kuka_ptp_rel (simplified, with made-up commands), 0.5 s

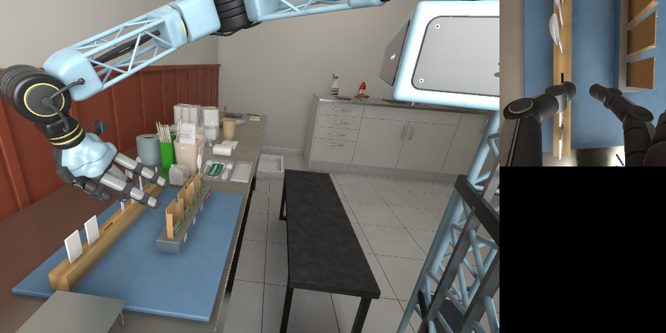R joints 22 91 64 93 79 -89 58, 709 112 158, 2 -44 -90, -96 -25 11, 18, tips 0 -22 176, 30 124 157, 0 20 178, -30 125 157. Torso joints 782. Base. Camera 200 513 482, 34 -86 -37, -92 -39 7

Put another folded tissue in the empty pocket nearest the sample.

PTP_REL {A1 -5.97, A2 4.06, A3 -0.76, A4 -7.66, A5 -1.59, A6 1.82, A7 -0.50}
SET_torso({t1 7.4})
